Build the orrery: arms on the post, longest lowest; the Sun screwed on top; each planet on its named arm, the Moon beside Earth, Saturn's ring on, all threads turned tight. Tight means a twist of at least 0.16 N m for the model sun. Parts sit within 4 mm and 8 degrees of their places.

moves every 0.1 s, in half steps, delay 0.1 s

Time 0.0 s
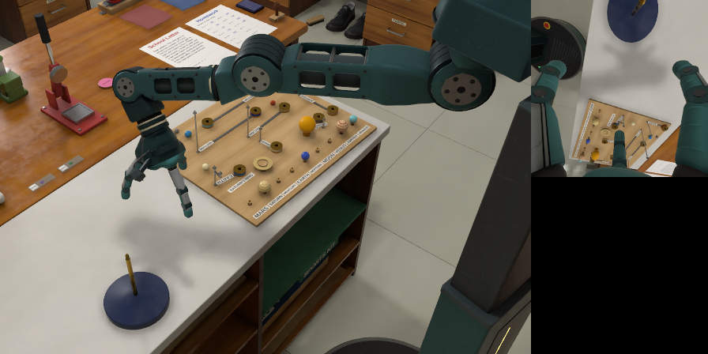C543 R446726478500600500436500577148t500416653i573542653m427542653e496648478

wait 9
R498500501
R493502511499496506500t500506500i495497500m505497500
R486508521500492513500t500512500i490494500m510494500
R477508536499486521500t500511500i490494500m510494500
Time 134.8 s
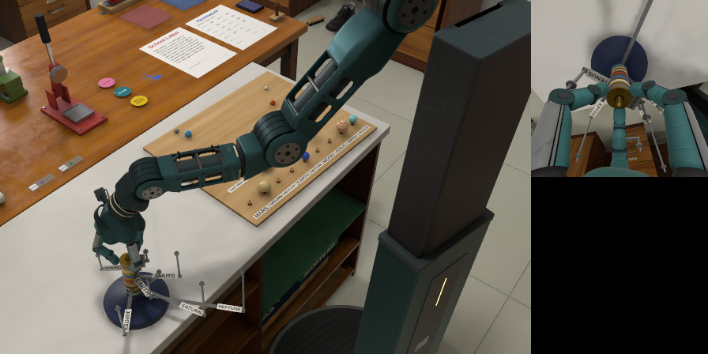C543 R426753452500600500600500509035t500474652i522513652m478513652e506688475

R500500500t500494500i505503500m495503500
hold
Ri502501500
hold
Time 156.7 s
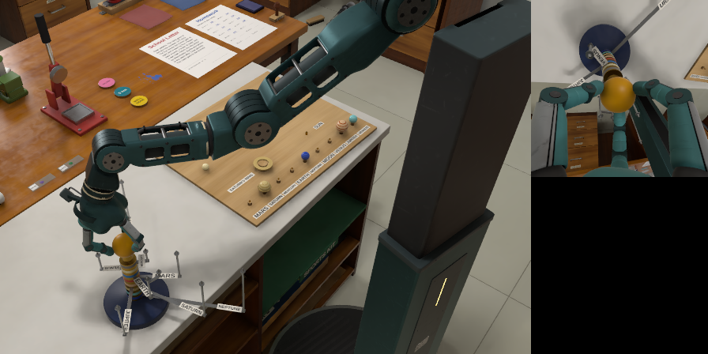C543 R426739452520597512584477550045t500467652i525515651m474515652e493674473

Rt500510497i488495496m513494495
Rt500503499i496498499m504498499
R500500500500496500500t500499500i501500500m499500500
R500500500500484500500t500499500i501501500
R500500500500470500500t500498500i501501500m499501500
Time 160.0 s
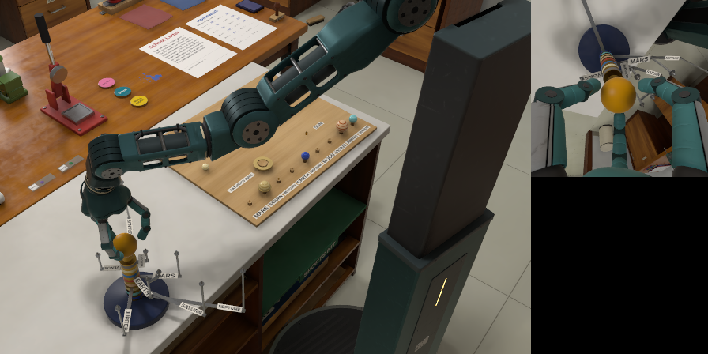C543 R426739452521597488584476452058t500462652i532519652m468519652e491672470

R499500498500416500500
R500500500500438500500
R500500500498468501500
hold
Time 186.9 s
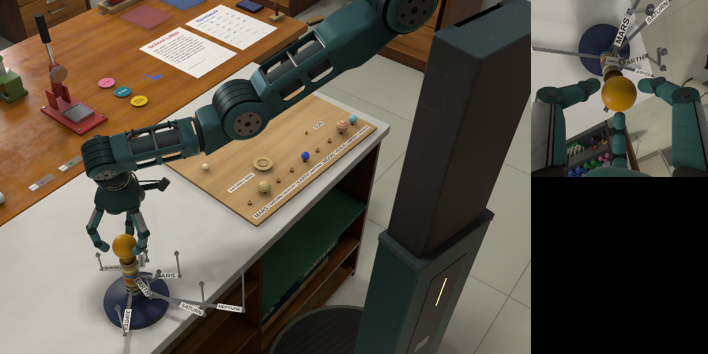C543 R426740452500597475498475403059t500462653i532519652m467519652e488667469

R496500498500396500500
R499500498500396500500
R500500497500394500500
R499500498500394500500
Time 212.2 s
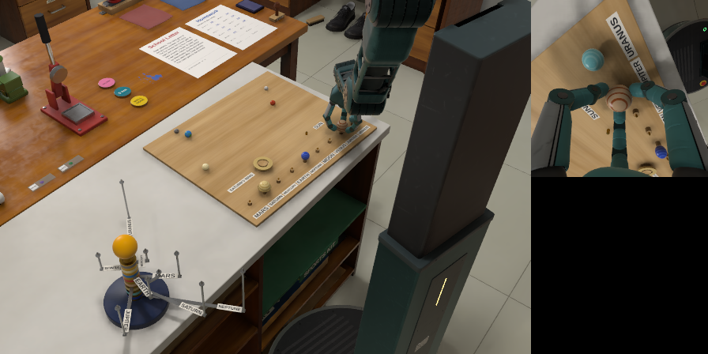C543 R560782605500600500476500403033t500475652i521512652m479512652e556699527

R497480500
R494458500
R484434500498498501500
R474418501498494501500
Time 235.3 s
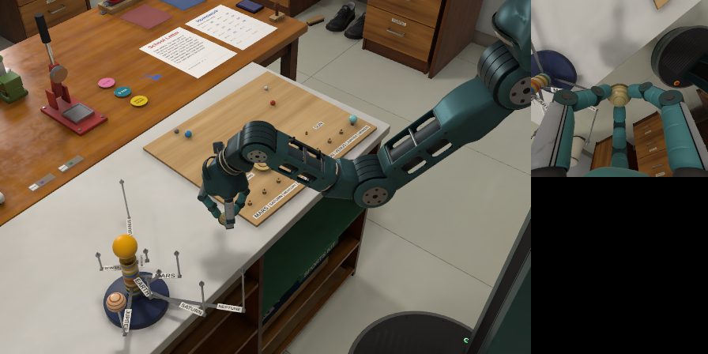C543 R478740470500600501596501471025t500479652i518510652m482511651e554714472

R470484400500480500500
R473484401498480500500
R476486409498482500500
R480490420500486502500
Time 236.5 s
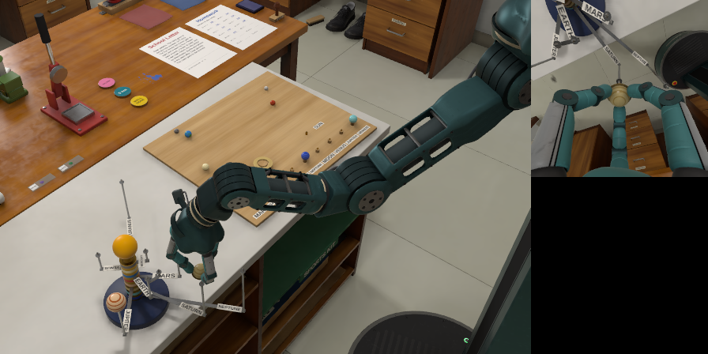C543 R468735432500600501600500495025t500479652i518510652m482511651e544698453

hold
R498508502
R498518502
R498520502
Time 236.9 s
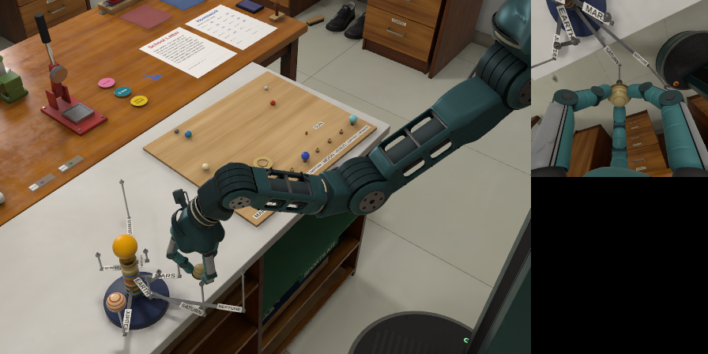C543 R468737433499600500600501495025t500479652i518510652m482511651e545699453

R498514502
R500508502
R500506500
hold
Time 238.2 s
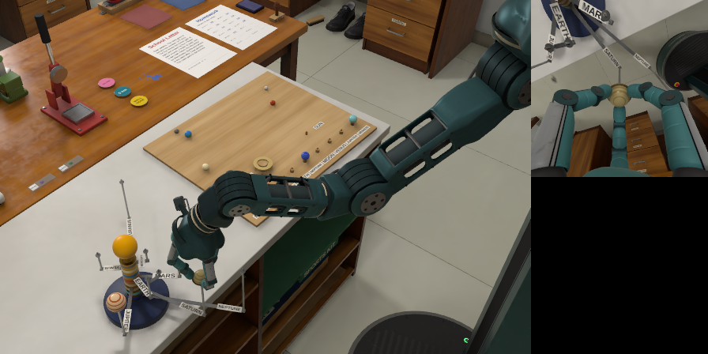C543 R468741433499600500600501495025t500479652i518510652m482511651e546700453

R500506500
R500504500
hold
hold
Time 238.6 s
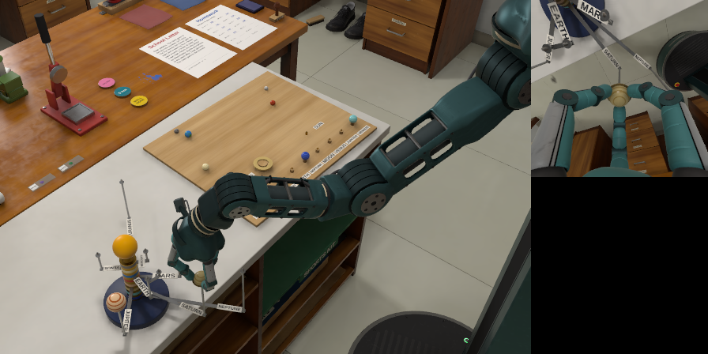C543 R468742433499600500600501495025t500479652i518510652m482511651e546701454

hold
Rt500503499i496498498m503498499
Rt500501500i499500500m501500500
Rt500499500i501500500m499500500
Rt500498500i501501500m499501500
Rt500498500i502501500m498501500
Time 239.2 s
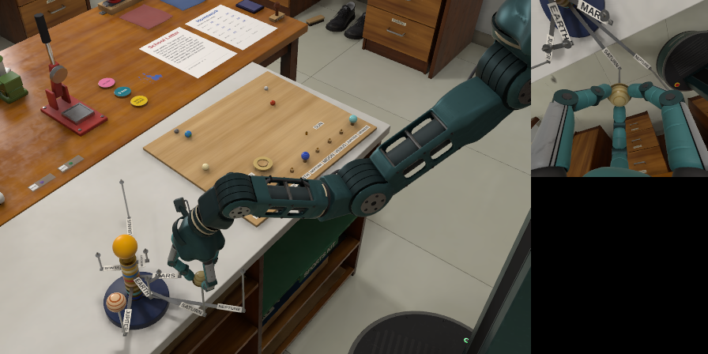C543 R468742433499600500600501495027t500479652i519511652m481511652e546701454

Rt500498500
Rt500498500i502501500
Rt500498500i502501500m499501500
Rt500498500
hold
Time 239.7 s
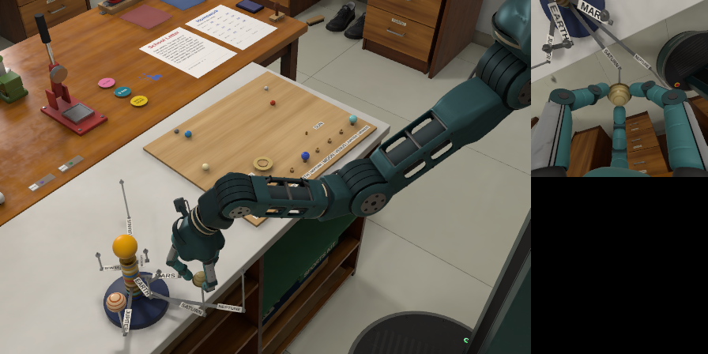C543 R468742433499600500600501495034t500474652i522513652m478512652e546701454

Rm499501500
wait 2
R500480500t500498500i502501500m498501500
R503458504
R508440521500504498500
R516434544500508498500
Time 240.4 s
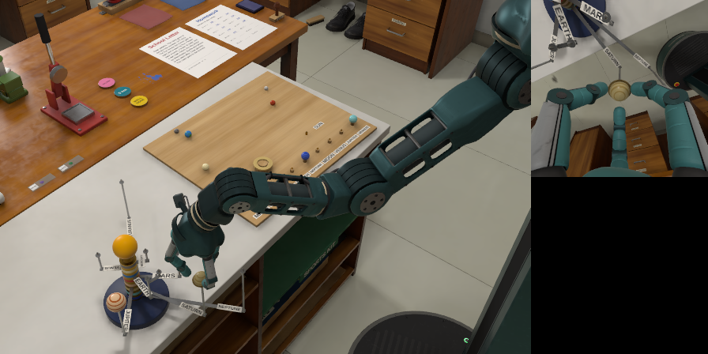C543 R468738433499600500600501495038t500473652i523513652m476514652e545700453

R528446568500512500500
R538466589500516500500
R544482598502518498500
R546490600502518498500
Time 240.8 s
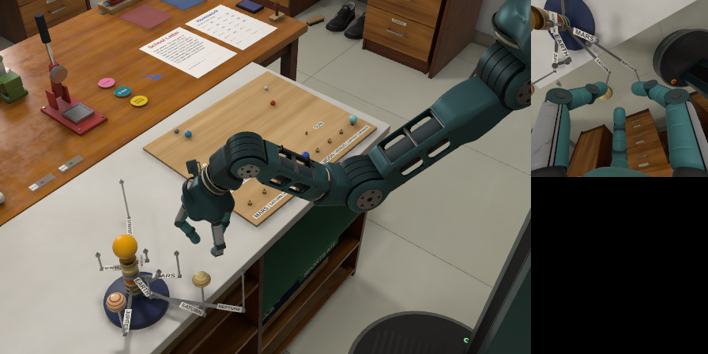C543 R473727446499600500599501487039t500472652i524514652m476514652e546703459

R550496597502518498500
R551498597500520498500
R551500597500522498500
R553504596502522498500
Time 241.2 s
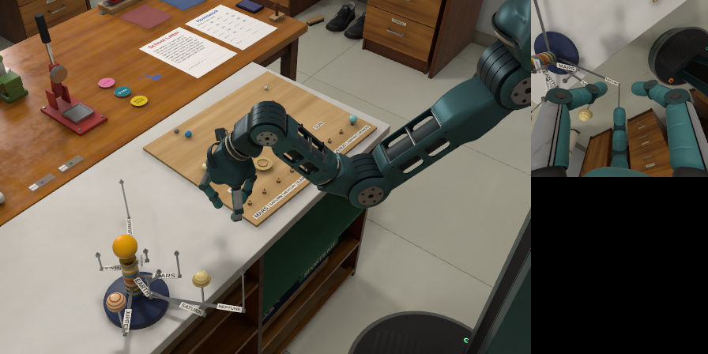C543 R484725468499600500596501473039t500472652i524514652m476514652e551710469

R557506594502522498500
R557508592502522500500
R556510590502524500500
R558514589500526498500
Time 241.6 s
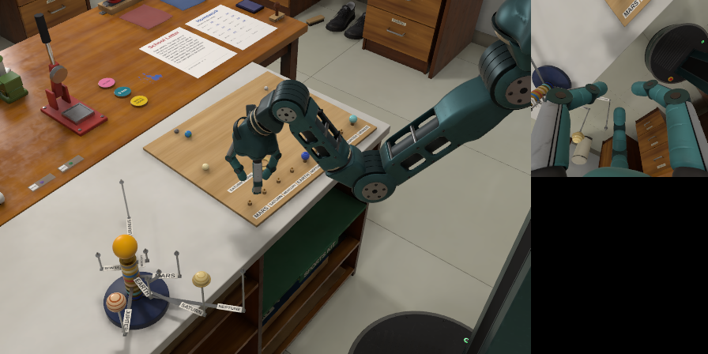C543 R496726488499600500590501457039t500472652i524514652m476514652e557717479

R559516591500526498500
R558516589502526498500
R558518589502526500500
R558522589500528500500
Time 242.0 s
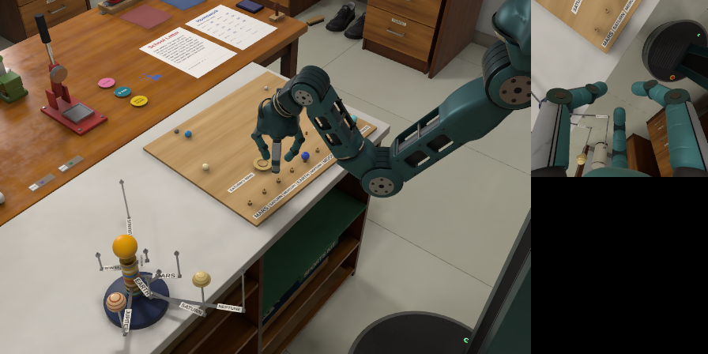C543 R508729508500600500580500441039t500472652i524514652m476514652e565722488

R556524590500528500500
R554524590502528498500
R552526590502530498500
R548528591502530500500
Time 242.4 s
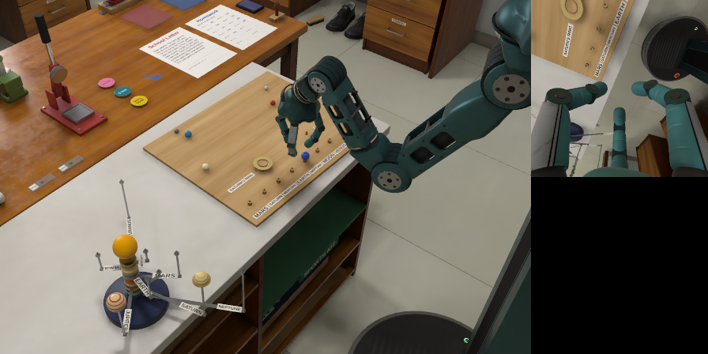C543 R521734527500600500566500425039t500472652i524514652m476514652e573725495

R548530591502528500500
R548530591500526500500
R547530593500526500500
R545532594502526500500
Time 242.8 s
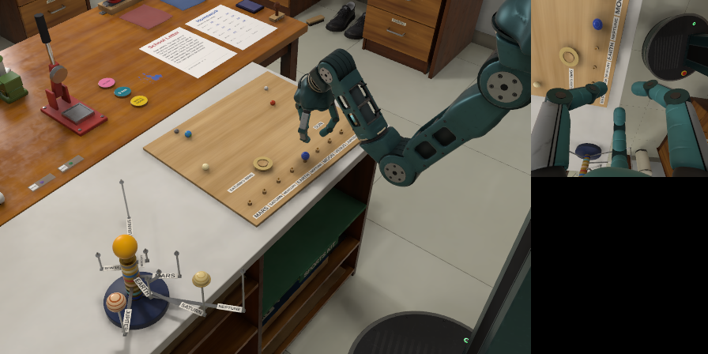C543 R531740547500600500549500413039t500472652i524514652m476514652e579726502

R545532592502526500500
R545532592502524500500
R546532591502524500500
R548534591502522500500
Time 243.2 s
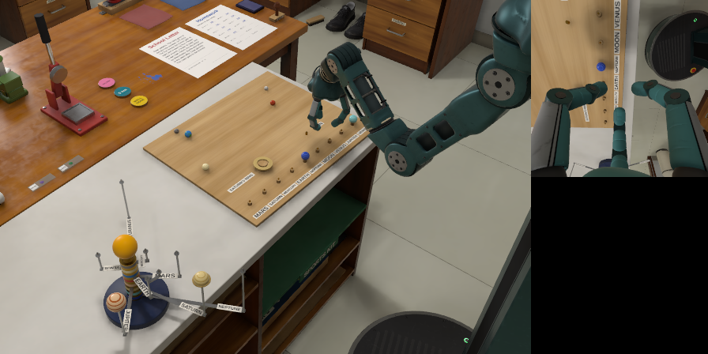C543 R541747567501600500531499405039t500472652i524514652m476514652e584725509

R548534591502522500500
R548534589502520500500
R550536589502520500500
R552538586502520500500
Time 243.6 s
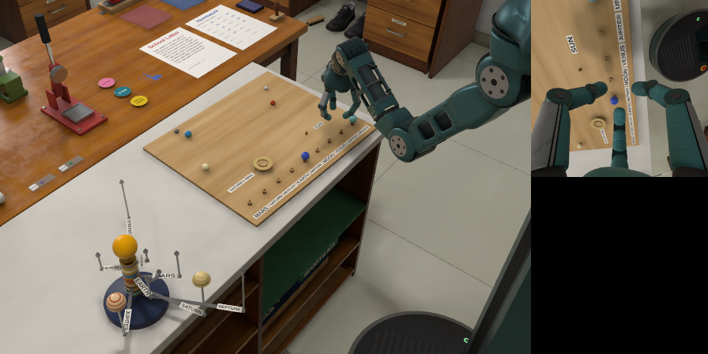C543 R552755587501600499515499401039t500472652i524514652m476514652e587722518

R551538582502518500500
R548540577502516500500
R544540567502514500500
R538538556502510502500
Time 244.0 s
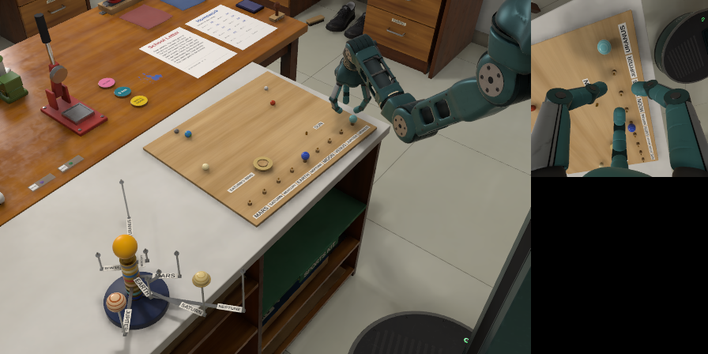C543 R563764605501600499501499400039t500472652i524514652m476514652e589716528

R530536543502508502500
R522534531502506500500
R511530518
R505522507502502500500
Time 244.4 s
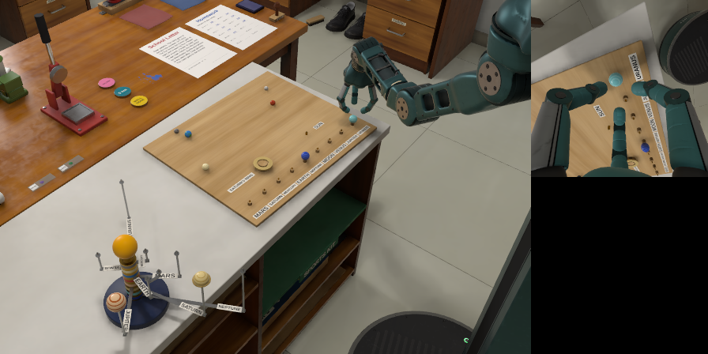C543 R570772615500600499495499400039t500472652i524514652m476514652e591710535

R502512502
R500504500
hold
hold
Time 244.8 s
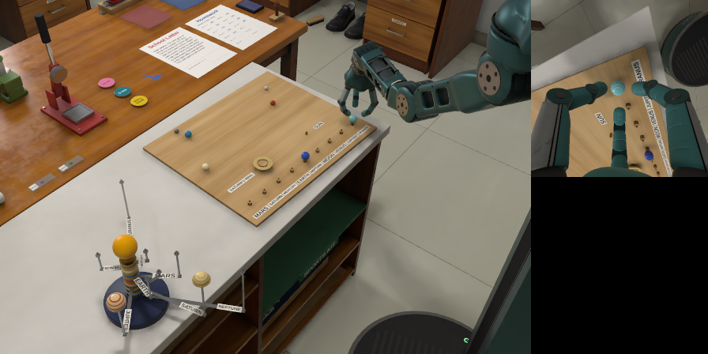C543 R571775616501600500494500400039t500472652i524514652m476514652e591709536

hold
R496514501
R494526501
R496532499
R498532498
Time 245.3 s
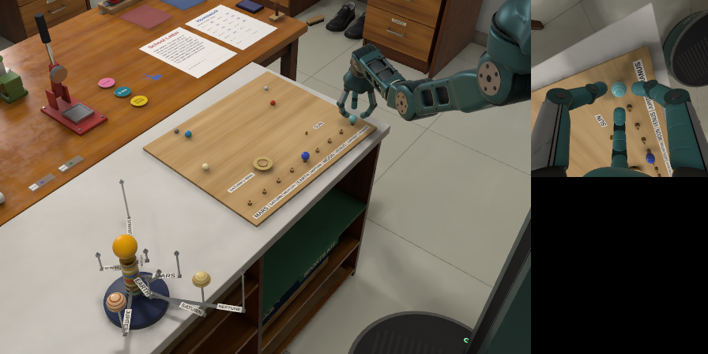C543 R570778616501600500494500400039t500472652i524514652m476514652e591708537

R498526500
R498516500500498502500
R500508500
R502504500500500500500
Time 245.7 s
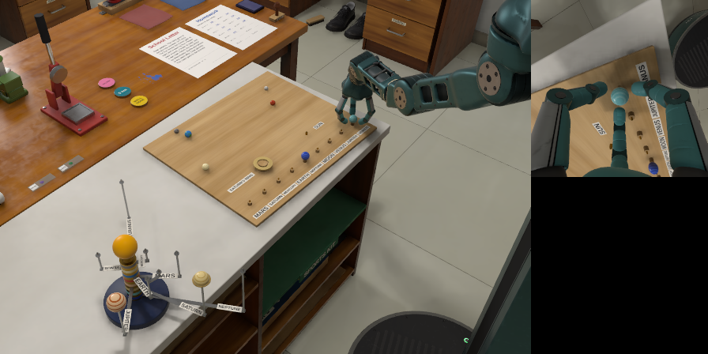C543 R570783616500600500494500400039t500472652i524514652m476514652e590706539

hold
hold
Rt500502500i498499500m501499500
Rt500508500i494496500m506497500
Rt500511500i490494500m509495500
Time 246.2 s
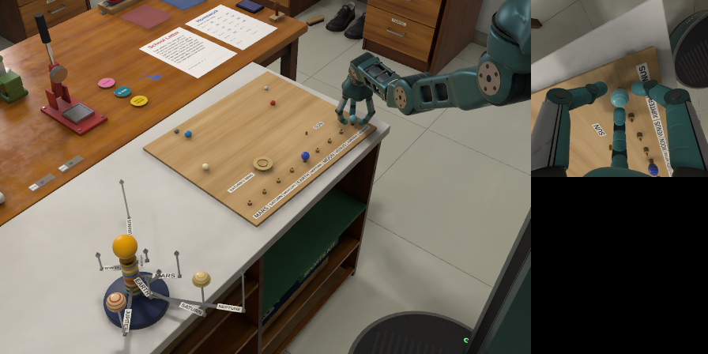C543 R570784616500600500494500400039t500472652i524514652m476514652e590706539

Rt500505500i496498500m504498500
Rt500503499i495497498m505497498
Rt500506497i492495495m508496496
Rt500507497i491495496m508495496
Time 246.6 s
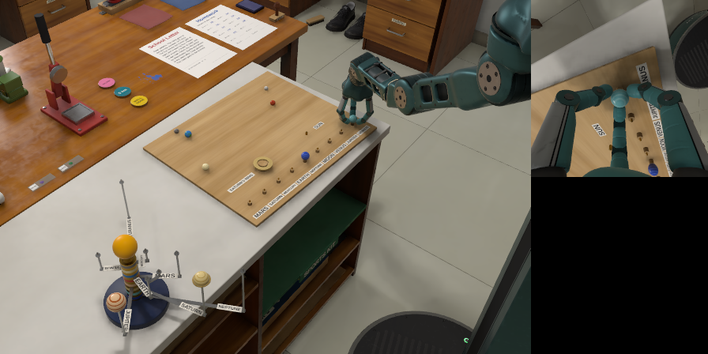C543 R570784616500600500494500400024t500480652i517510652m482510652e590706539

Rt500504498i495497498m504498498
Rm503498499
hold
hold
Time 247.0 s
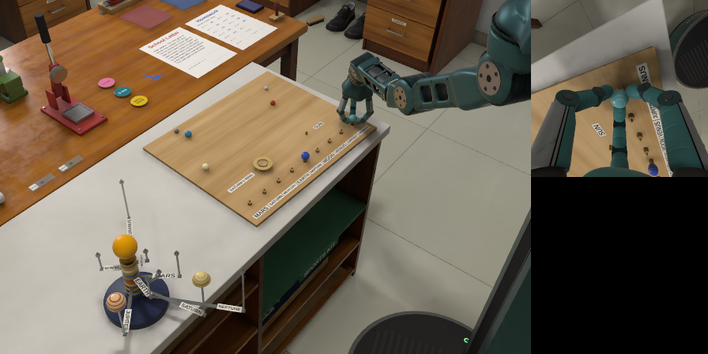C543 R570784616500600500494500400022t500481652i517510652m484509651e590706539

R500480500
R500462500
R500456498
R500462498
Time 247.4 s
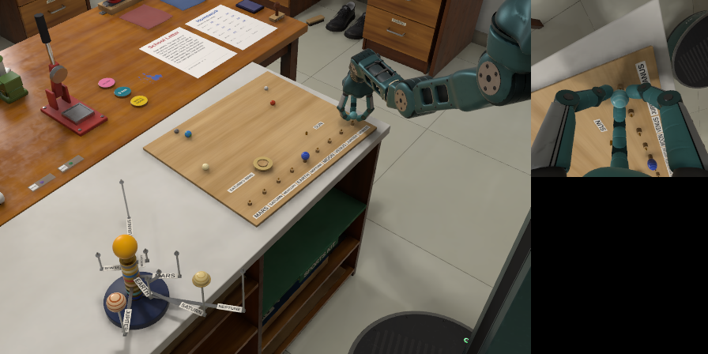C543 R570780616500600500494500400022t500481651i517510652m483510651e590708537

R500476500
hold
hold
hold
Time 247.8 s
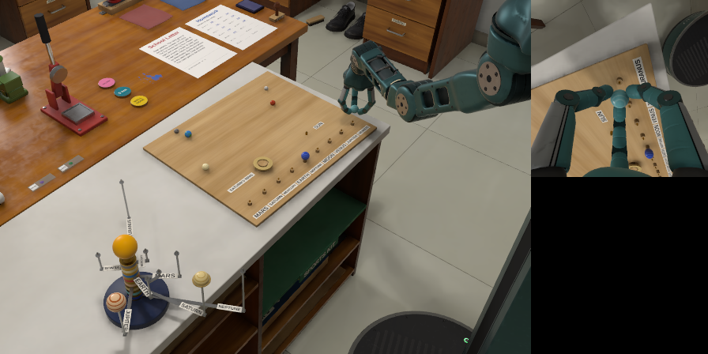C543 R570774616500600500494500400022t500481651i517510652m483510651e591709536

B501500500
B508500496
B520500490
B534499482
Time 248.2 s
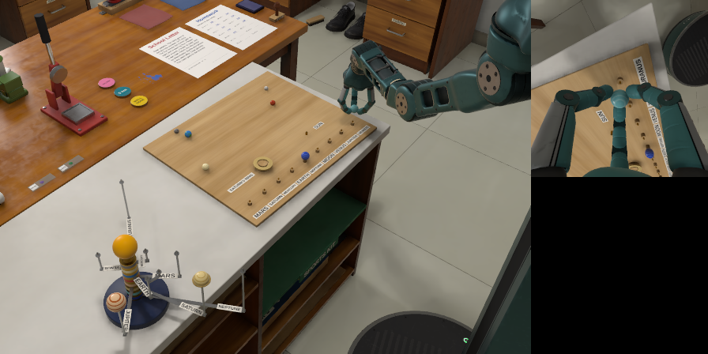C543 R570774616500600500494500400022t500481651i517510652m483510651e590709537

B546499476
Rm504497498 B556499473
R497504503 B560498471
B560498469
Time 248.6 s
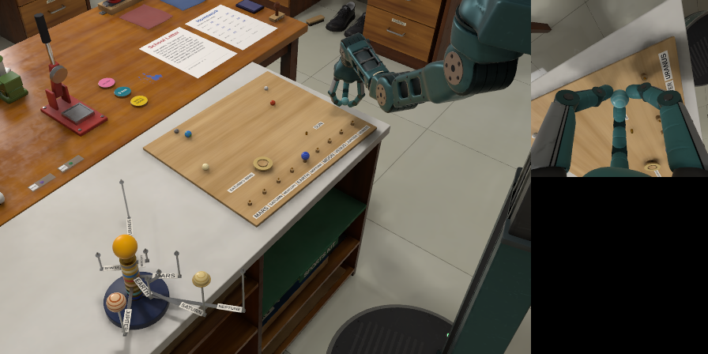C543 R562774628500600500488500401022t500481651i517510652m483510651e577709547

B557498472
B550499476
B540499481
R501498497 B527500487
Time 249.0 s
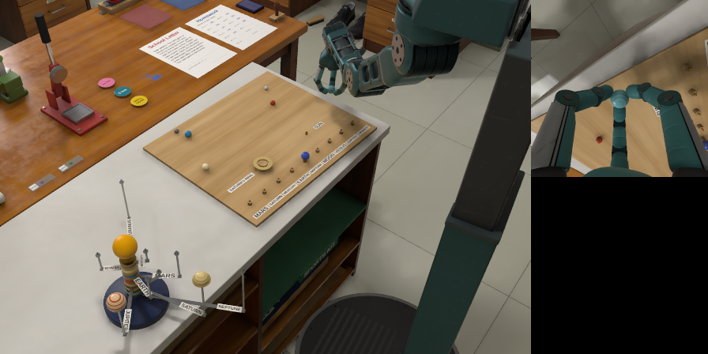C543 R554775643500600500479500402022t500481651i517510652m483510651e562709561

B513500494
hold
hold
hold
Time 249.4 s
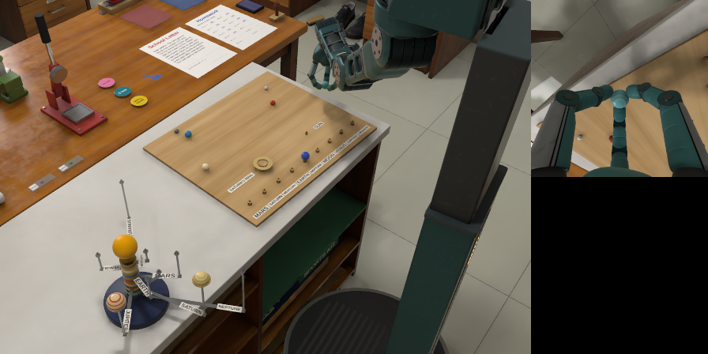C543 R551775648500600500477500403022t500481651i517510652m483510651e557709566

hold
hold
hold
hold
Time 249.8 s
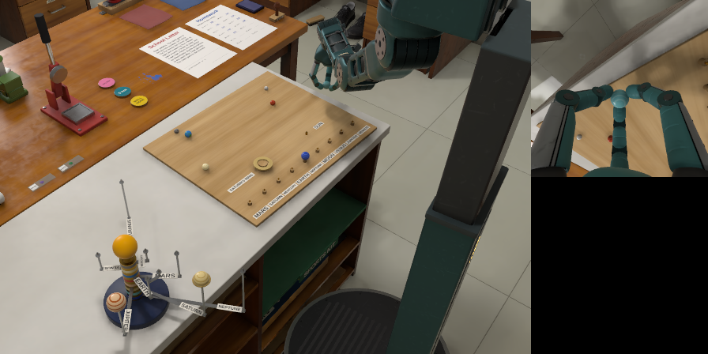C543 R551775648500600500477500403022t500481651i517510652m483510651e558709566

hold
R493482492500498500500
R479466482500496500500t500503499i496496498m504496498
R457456465500490500500i496496498m504496498
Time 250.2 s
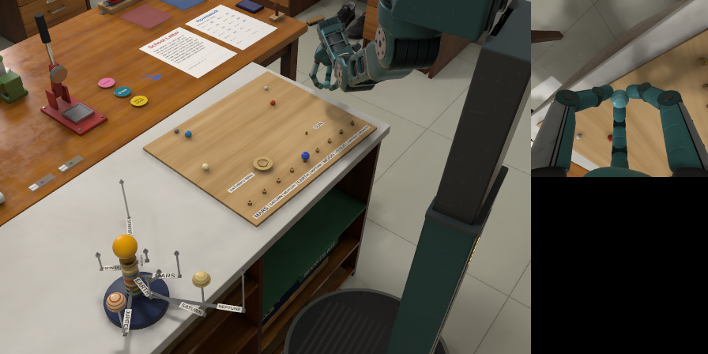C543 R551773647500600500477500403022t500481651i517510652m483510651e557710565

R439454446500486500500t500504499i495496498m504496498
R428458433500484500500t500505498i494496497m505496497
R426464427498482501500i493495497m506495497
R424470426497480499500t500506498i493495497m506495497
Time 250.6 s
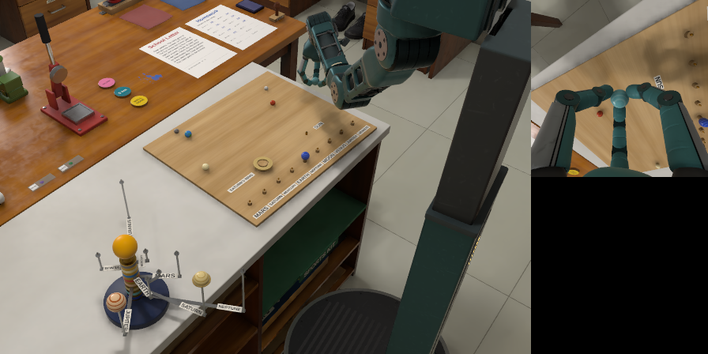C543 R539764637500600501486501401021t500481652i517510652m484509651e553717556

R423474424497478499500i493495497m506495497
R424476421498478501500i493495497m506495497
R426476421498478501500i493494496m506495497
R426478421500476500500i493494496m506495497
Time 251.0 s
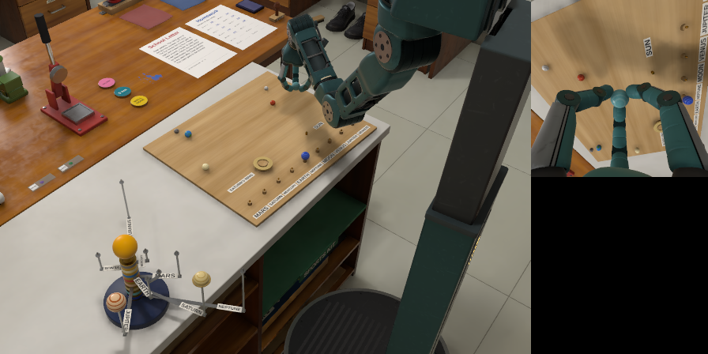C543 R523758620500600501502501400021t500482652i516509652m484509651e548723546

R425478419500474500500i493494496m506495497
R425480419498474501500i493495496m506495497
R426482421498474501500i493494497m506495497
R426482421498474501500t500506497i493494497m506495497
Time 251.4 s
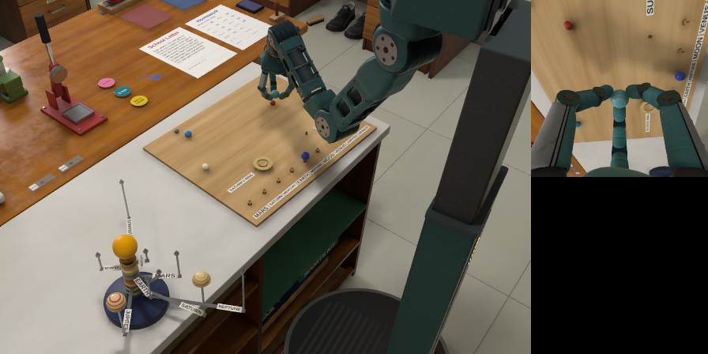C543 R506753602500600501521501402021t500481652i516509652m484509651e544726537

R426482421498474501500i494494497m506495497
R424484421498472501500t500503499i496496498m503496499
R424484421498472501500t500504498i495495497m504496498
R422484422500472500500i496496498m503496499
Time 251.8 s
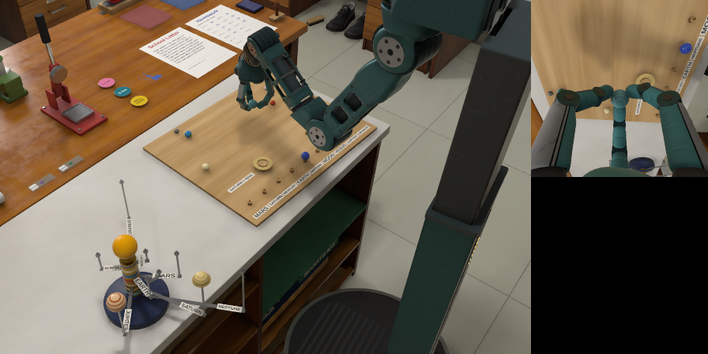C543 R490749585500600501540501408021t500481652i516509652m484509651e538727531

R420486423500472500500t500504498i496496498m503496498
R419486425498472501500i496496498m503496498
R417486426498472501500i496496498m503496498
R419488425498474501500i496496498m503496498
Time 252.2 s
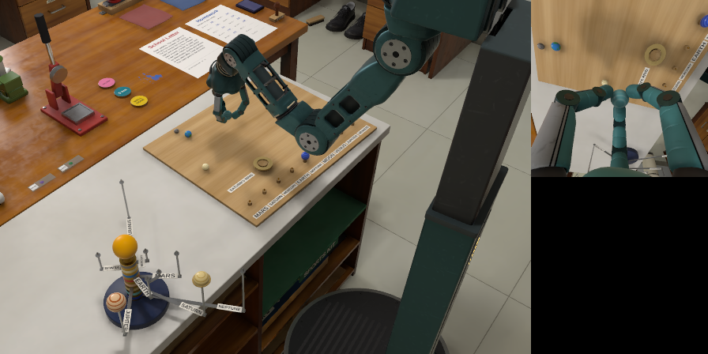C543 R473746568500600501558500419021t500481652i516510652m484509651e530725526

R419490425498476501500i496496498m503496498
R419490425500476500500i496496498m503496498
R419490425501476502500i496496497m503496498
R421490425499478503500i496496497m503496498
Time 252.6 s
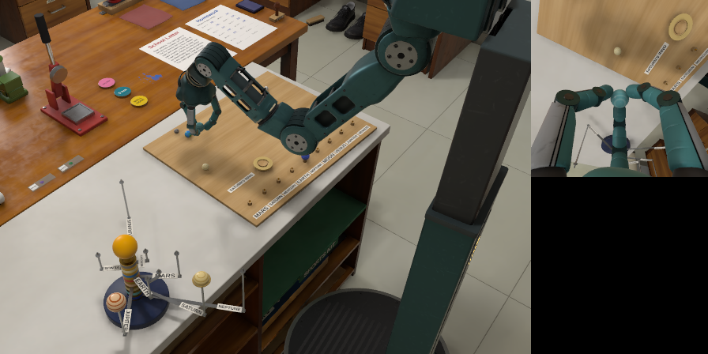C543 R455744552501600500573500431021t500481652i517510652m484509651e521720521

R422492422498478501500i495495497m504495498
R422492420500478500500i496496498m503496498
R423492419501480502500i495495498m504495498
R426494421499480503500t500505498i494494497m505495497
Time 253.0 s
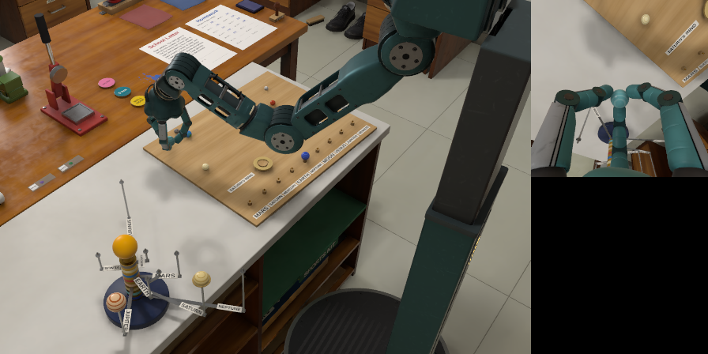C543 R438742535501600501583500445021t500481652i517510652m484509651e510714514

R430494421498482501500t500506498i493494497m506494497
R439494427498484501500i493494497m506494497
R447494436501486502500i494494497m506494497
R457496448501488502500i494494496m505494497
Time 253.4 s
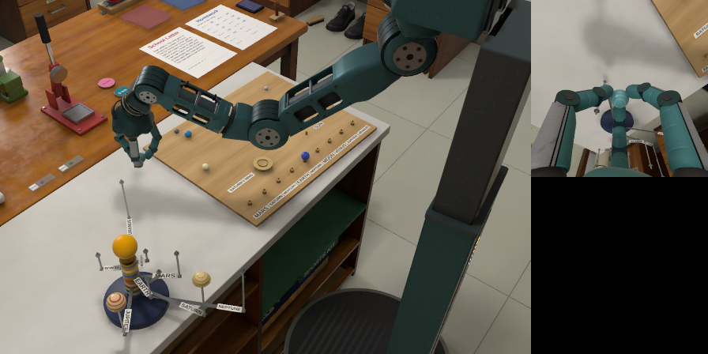C543 R423740518501600500590499456021t500481652i516509652m484509651e501705507

R467496457499492503500i493494496m505494497
R476498468499494503500t500505498i495495497m504495498
R484498478t500504498i497496498m502496498
R493500492500498500500i497496498m503496498
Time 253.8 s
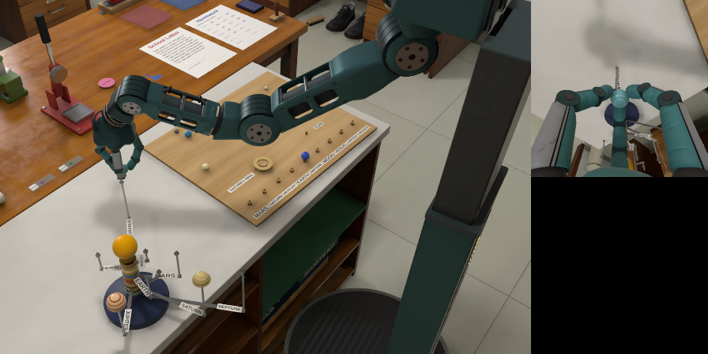C543 R415740508500600500593500463021t500481652i516509652m484509651e496698503

R497500499i497496498m503496498
Ri496496498m503496498
Ri496495498m503496498
Ri496495498m503496498
R502506499i496495498m503496498
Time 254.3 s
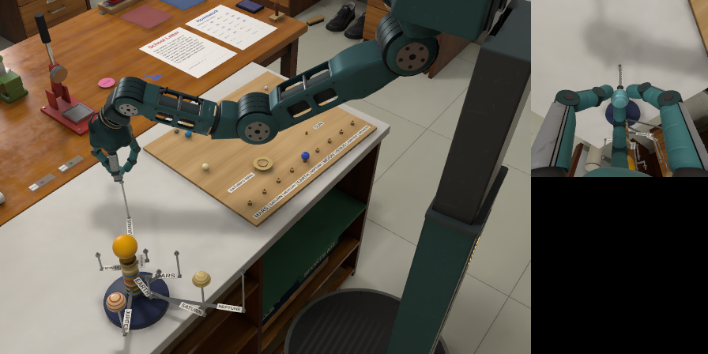C543 R414740507500600500593500464021t500481652i517510652m484509651e495697502

R501512497i496495498m503496498
R501512497i496495498m503496499
R501508497i496495498m503496499
Ri496495498m503496499
